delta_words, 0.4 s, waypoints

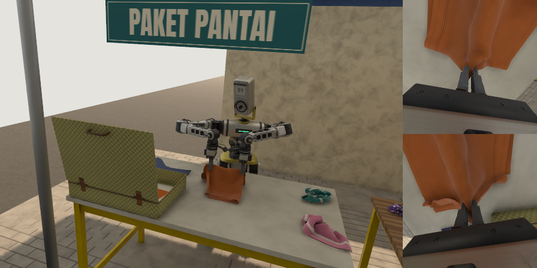R 97 680 1603, -1 100 -3, -22 -3 -97, 10. L 287 679 1559, -1 100 -4, 23 4 97, 8. Base. Camera 808, 2 28 96, 100 -6 0

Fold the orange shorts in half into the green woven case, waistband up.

R left 1 up 51 tipaway 2 tipright 1 close 5 L up 50 away 1 tipaway 2 ccw 1 tipright 1 close 1 B500500500
